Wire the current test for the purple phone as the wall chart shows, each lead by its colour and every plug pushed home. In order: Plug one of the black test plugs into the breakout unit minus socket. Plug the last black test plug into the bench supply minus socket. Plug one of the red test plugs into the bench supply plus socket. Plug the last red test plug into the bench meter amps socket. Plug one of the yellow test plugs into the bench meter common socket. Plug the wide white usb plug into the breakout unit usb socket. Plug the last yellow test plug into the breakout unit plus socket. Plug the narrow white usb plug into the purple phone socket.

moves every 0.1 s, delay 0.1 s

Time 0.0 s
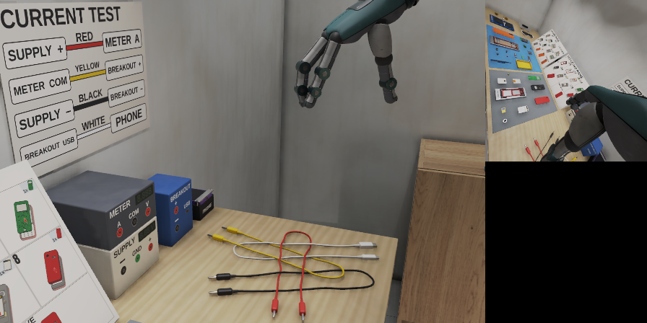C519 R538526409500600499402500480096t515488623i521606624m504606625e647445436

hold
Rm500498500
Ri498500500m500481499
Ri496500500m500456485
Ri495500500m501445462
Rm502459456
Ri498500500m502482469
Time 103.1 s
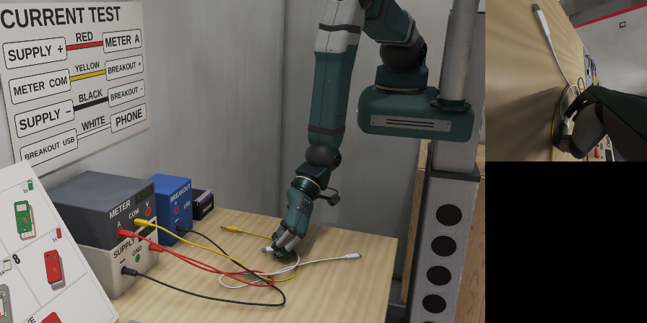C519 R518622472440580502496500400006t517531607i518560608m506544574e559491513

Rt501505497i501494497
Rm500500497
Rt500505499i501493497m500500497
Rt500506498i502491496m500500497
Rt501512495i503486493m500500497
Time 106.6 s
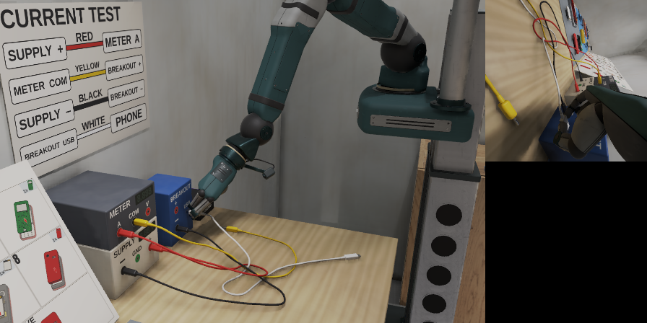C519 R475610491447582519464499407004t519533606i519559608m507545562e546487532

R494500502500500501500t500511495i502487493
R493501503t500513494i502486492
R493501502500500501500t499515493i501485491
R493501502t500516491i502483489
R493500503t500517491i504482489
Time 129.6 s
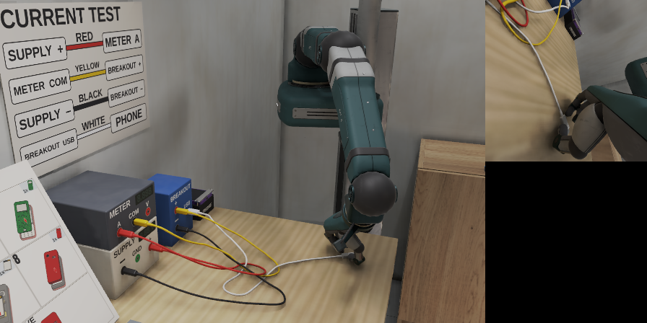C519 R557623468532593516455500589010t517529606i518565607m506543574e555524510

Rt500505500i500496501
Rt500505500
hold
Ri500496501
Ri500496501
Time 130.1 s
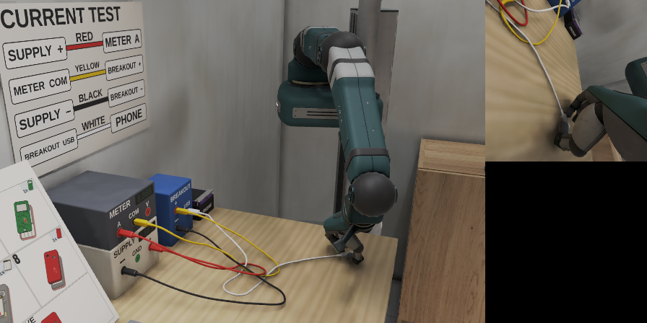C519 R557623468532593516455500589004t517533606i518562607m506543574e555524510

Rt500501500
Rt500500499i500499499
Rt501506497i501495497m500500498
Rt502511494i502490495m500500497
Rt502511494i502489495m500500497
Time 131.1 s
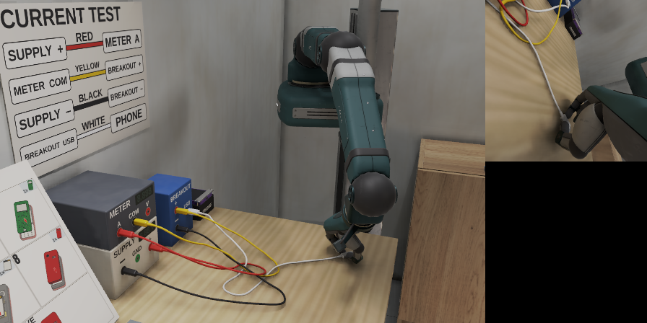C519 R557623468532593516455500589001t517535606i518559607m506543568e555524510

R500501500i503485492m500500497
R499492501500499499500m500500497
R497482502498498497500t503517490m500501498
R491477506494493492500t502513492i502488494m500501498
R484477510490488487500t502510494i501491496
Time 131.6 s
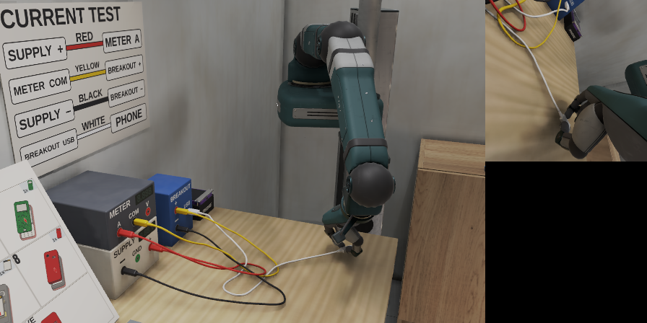C519 R557618468535593515452504588001t517535606i519558607m506544564e554519510

R481480512488485485500t502512493i502490494m500501499
R481484513488483485500t502514492i502488493
R481486513487483487500t502516491i502487492
R481486512486483489500t502517489i503485491
R482486512486481490500
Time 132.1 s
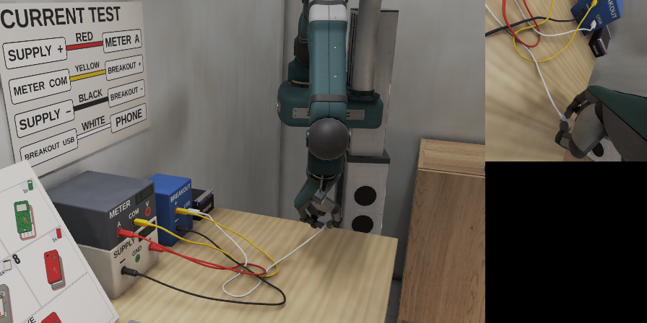C519 R546608475555583507434538565001t518536606i522558608m506545563e546493518

R482488513486480491500t503517490i499484490
R481490513486480493500
R480492513486480495500
R480494513486480496500
R480496514486479498500
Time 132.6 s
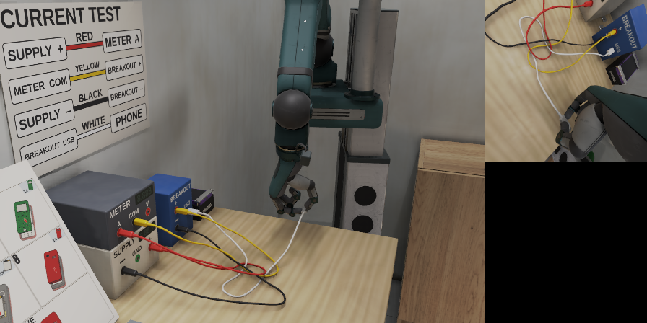C519 R535603482564577509424560523001t517535607i518558608m506545563e538477529

R479498514486478500500
R479499515487478501500
R479499515487479503500
R478499514487479505500
R479500514488478507500
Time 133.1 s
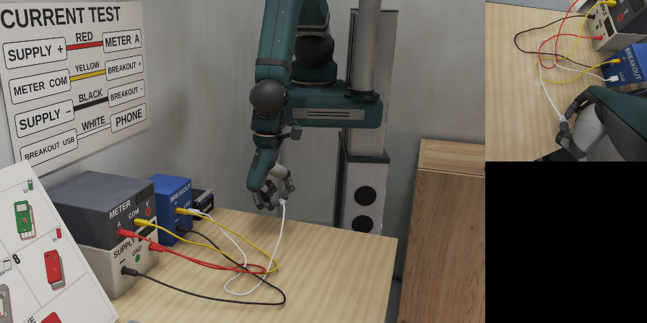C519 R523602490557581514422558475001t517535607i518558608m506545563e532469538

R479501515490478508500
R479502515491479509500
R480504514491479511500
R481505514491479512500
R481506514492479513500
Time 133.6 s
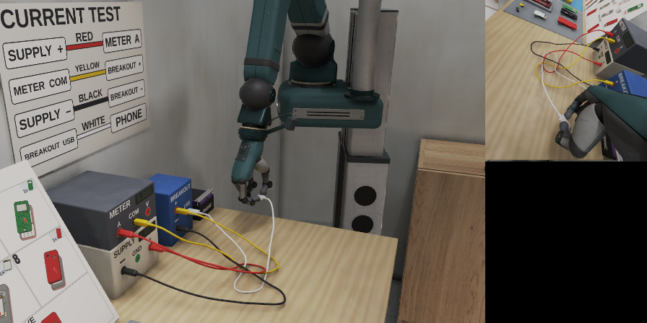C519 R511604498534592517433537436001t517535607i518558608m506545563e527465544

R481507514494480514500
R482508515495481515500
R483508514495481516500
R484508513496482517500
R487507511497486514500
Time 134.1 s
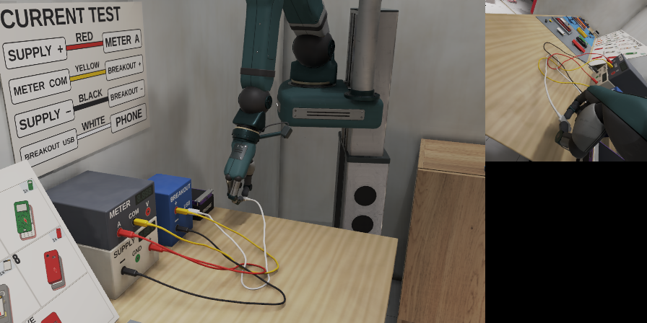C519 R501608505501599513455512411001t518535607i518558608m506545563e522466545

R490505509498490511500
R494503506499495506500t503515491i503487492
Rt502511494i502491495m500500499
Rt501509495i501493496
R500499500500500500500
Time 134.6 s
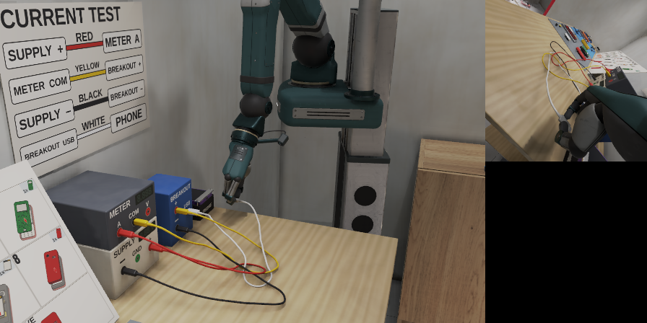C519 R497610509486598510466505406002t518535607i518558608m506545562e519469544

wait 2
R500500500
hold
R499501501
R493504505502498502500
R486506508503496504500
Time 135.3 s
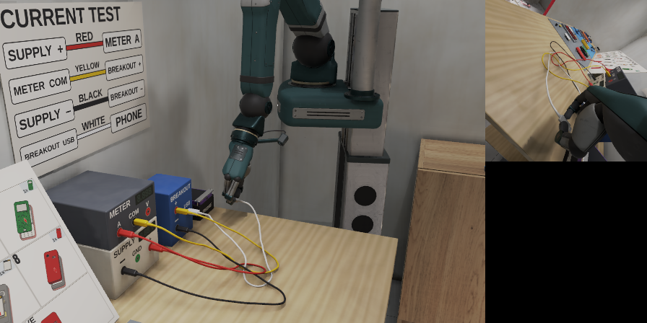C519 R496610509486598510466505406002t518535607i518558608m506545562e519469544

R482507510503497505500
R482507510503498505500
R485504508
R489502506501500502500
R494501503501500501500
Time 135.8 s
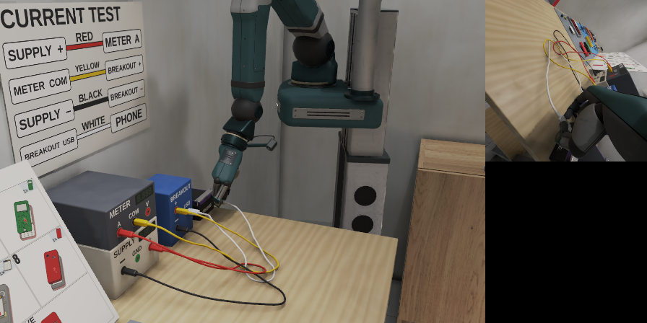C519 R488613513478596515469507405002t518535607i518558608m506545562e513472545

hold
R499499501
hold
hold
hold
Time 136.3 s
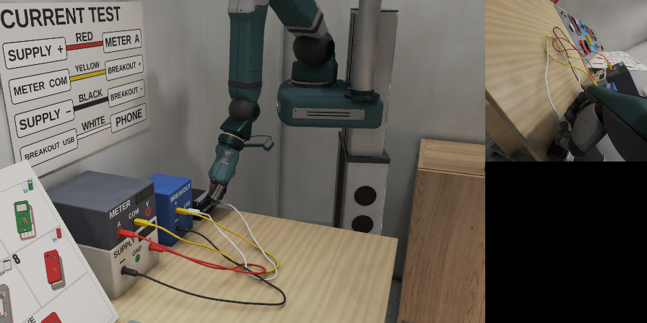C519 R486613514477596515469508405002t518535607i518558608m506545562e512472545

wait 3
R499500500500501500500
R497500501500502499500
R496500501
R497500501
R498500501
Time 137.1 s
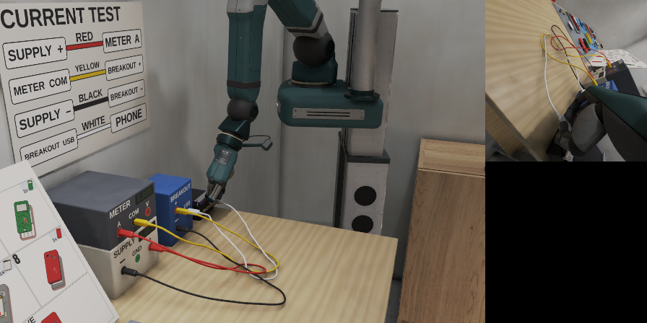C519 R485613514478596516468508406002t518535607i518558608m506545562e512472546

R498500501500500500500
R498499501
R498498501500500500500
R498497501t501510494i502491495m500500501
R498497501t500512493i502489494
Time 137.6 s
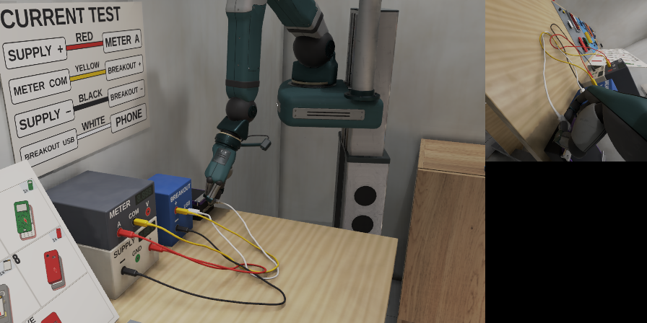C519 R484613515478596516467508406001t519535607i518558608m506545562e511472546

R497498501500500500500t500514492i503488493
R497499502t500516490i503486491
R496500501500500501500t500517489i501485490
R496500499t501518489i498485489
R495500500
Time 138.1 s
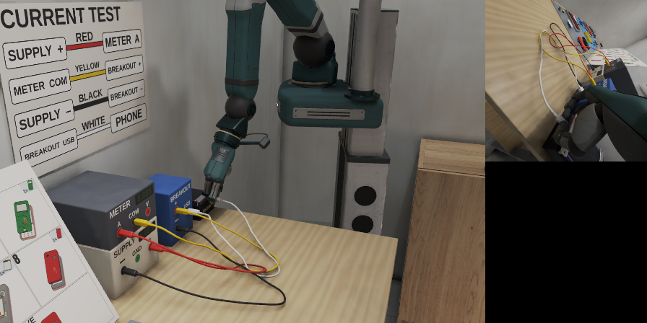C519 R483612516477596517467509406001t519535607i521557608m506545563e511471547

R495500501
R496500501
hold
hold
Rt499514491i502488493
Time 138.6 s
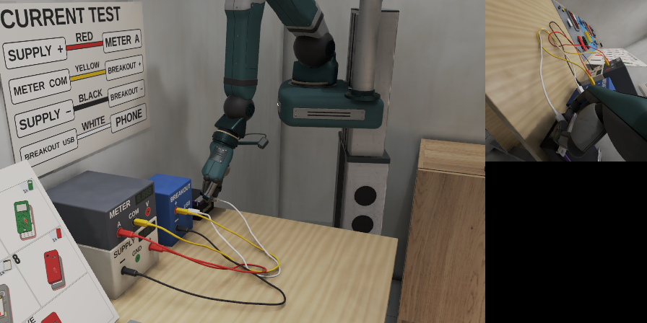C519 R482612516477596517467509406001t521535607i519557607m506545563e511471547

R499501500t500505497i501496498
R500501499t500499500i499501500
R502500498t500497501i496503500
Rt500494501i498505500
R501500500t499495500i499506500m500499505
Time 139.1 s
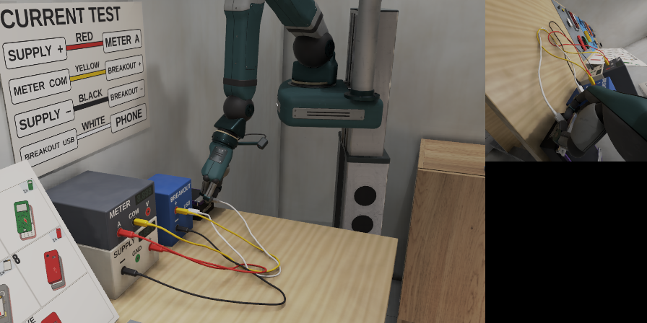C519 R482612516477596517467508406003t521534607i519558607m506545563e511471547

Rt498497499i499504500m500498507
Rt497500499m500498507
R501500500m500500506
R503501500497501501500m500500505
R504503501495502502500m500500502
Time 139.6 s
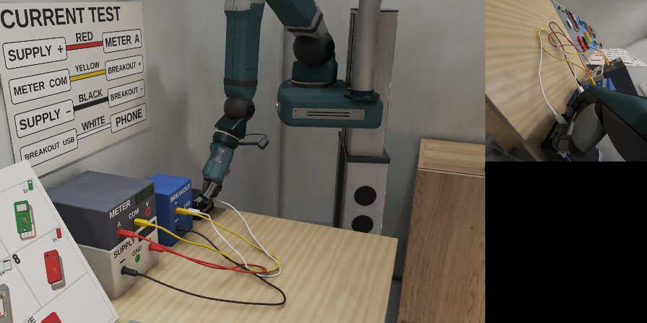C519 R483612515477596517467508406009t518530607i518564607m506543571e511471547

R504503501495502502500m500500502
R504502501496502502500
R502501501497501501500
hold
hold
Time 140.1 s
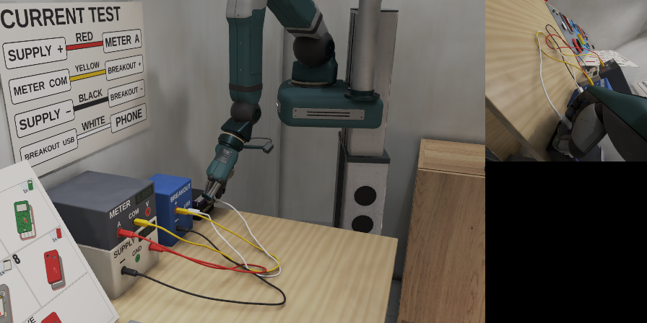C519 R484613516475596510464500407009t518530607i518564607m506543574e510474545

Rt500505500i501496501
hold
Ri501495500
Rt500502500i500494500
Ri499500500
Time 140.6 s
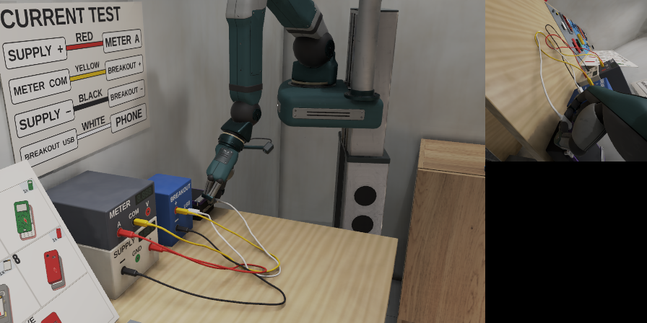C519 R484613516475596510464500407002t518534607i519560608m506543574e510474545

Rt500498499i500499499
Rt500501498i501497497m500500498
Rt500503497i501494496m500500497
Rt501504497i501494497m500500497
R501500500t501505498i501493497m500500497
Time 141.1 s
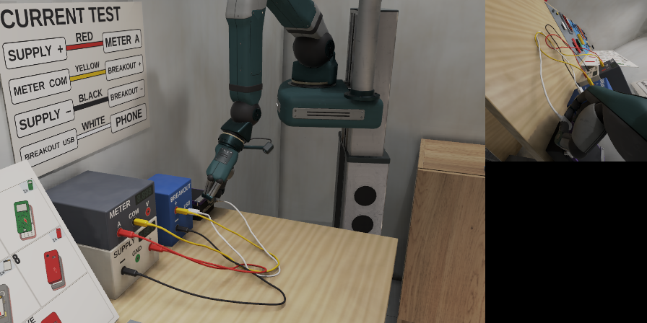C519 R484613516475596510464500407002t518534605i518558607m506543572e510474545

Rm500500497
Rm500500497
Rm500500497
Rm500500497
hold
Rm500500497
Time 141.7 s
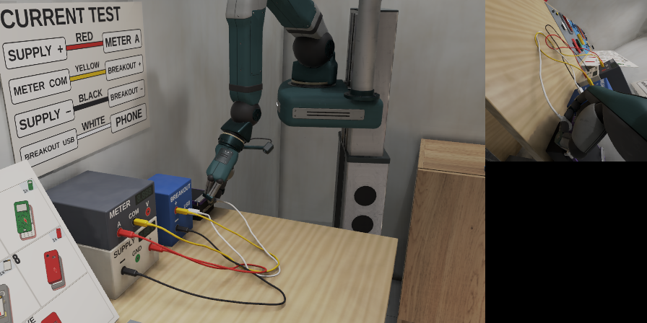C519 R484613515475596509464500407001t518534606i518558608m506543566e510474545

hold
R500500501t501507497i502492496m500501498
R500499501t502512494i503487492
R499499500t502516491i503483489
R498499501i504483489m500501500
Rt502517490i504482488
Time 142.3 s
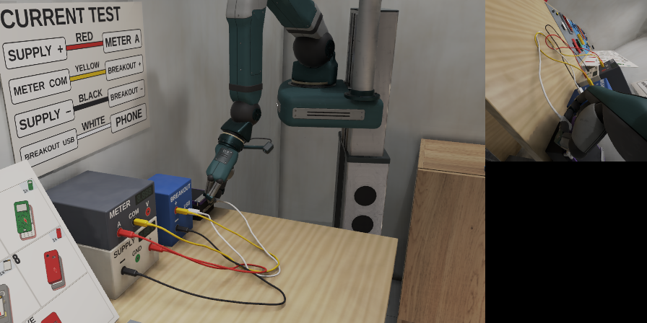C519 R484613515475596510464500407001t518535606i519558608m506544563e510474545

R497499501500500501500m500501499
R495500502
R495500502
R495500502
R495500503
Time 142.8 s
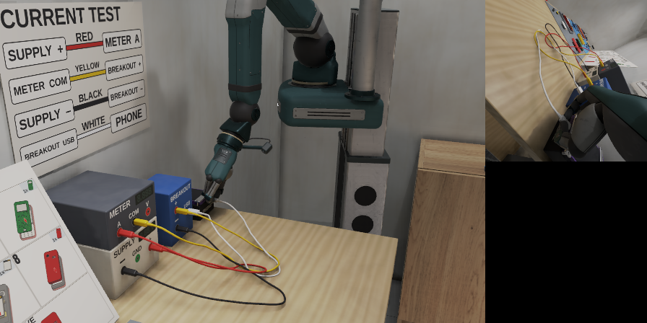C519 R483613516474596510465500406002t519535606i519558608m506545563e510474546

R496500503500500500500
R497500502500500500500
R498501502
hold
R499500501
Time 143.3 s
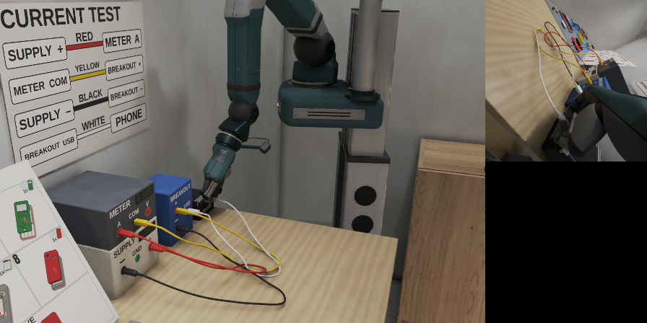C519 R482613516473596510465500406002t520535606i519558608m506545563e509474546

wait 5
R500501501t499514493i503485490
R502501501t499505498i501494497
Rt500499500i500501500
R503500500t501496501i500503500
R507492498499499499500t501494501i500505500
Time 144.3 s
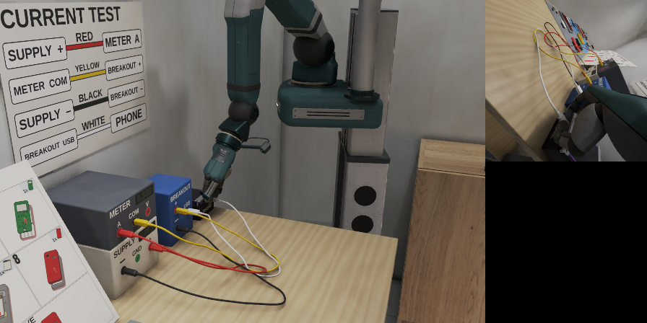C519 R482613516473596510464500407002t520535605i519559608m506545563e509474546

R510483496t500499500i500500499
R517475494500496499500t499497500i499504500m500499502
R525471491500493500500t498498500m500498506
R531468488500491500500m500498507
R535467487500490500500t498498500m500499507
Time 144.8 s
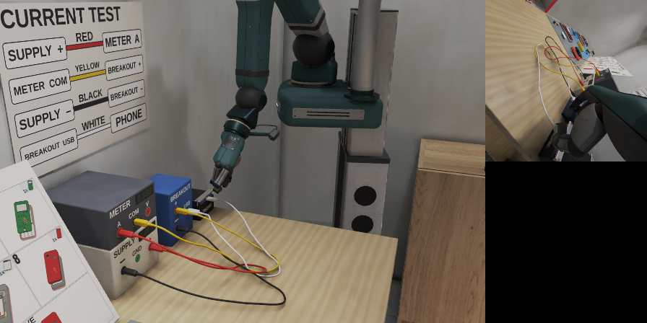C519 R490603513473596508470500404009t520530606i518564608m506544565e518465550

R537467486500489500500m500500506
R536467487500489500500i500501499
R534470488500490500500
R531473488500491500500
R527477489501492500500m500500501
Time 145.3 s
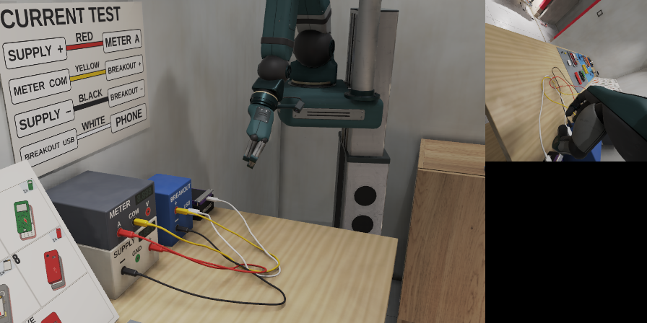C519 R508585506471596502490499401011t518528606i518566608m506543573e536451562

R523481491501493500500
R518485493500495500500
R514488495500496500500
R509493497
R504498498
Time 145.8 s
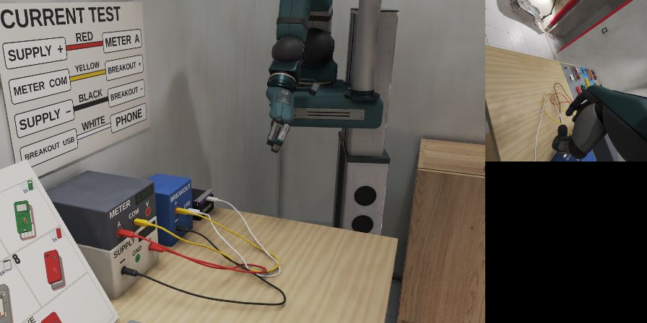C519 R519575502471596499502500400011t518528606i518566607m506543574e544447572

hold
R501500500500500500500
hold
R500500500
hold
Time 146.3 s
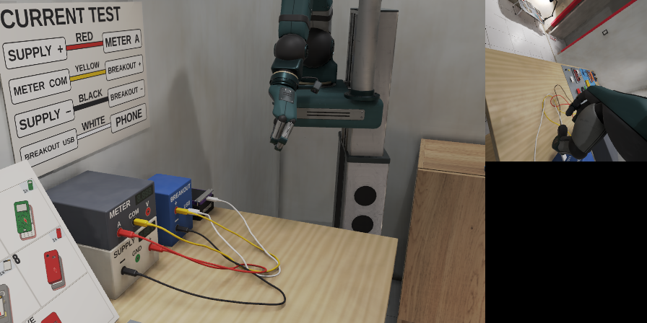C519 R520575501471596499503500400011t518528606i518566607m506543574e545447572

hold
hold
hold
hold
hold
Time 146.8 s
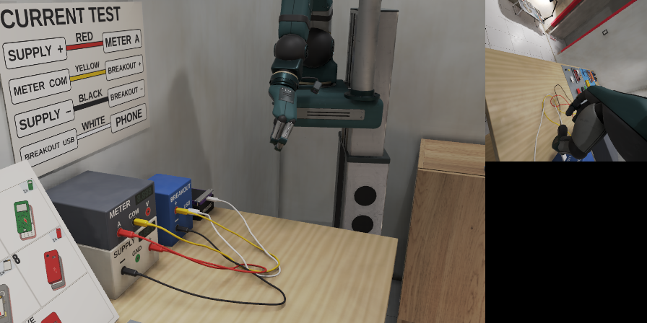C519 R520575501471596499503500400011t518528606i518566607m506543574e545447572

hold
hold
hold
hold
hold
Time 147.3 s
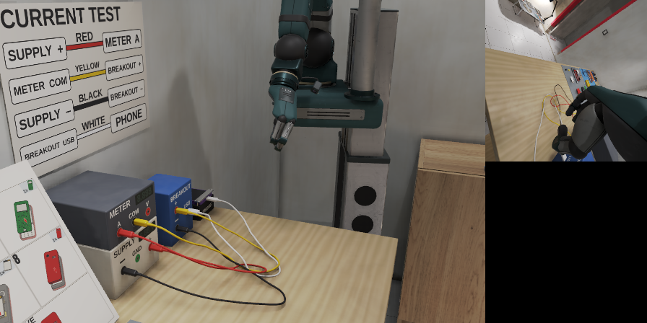C519 R520575501471596499503500400011t518528606i518566607m506543574e545447572

done
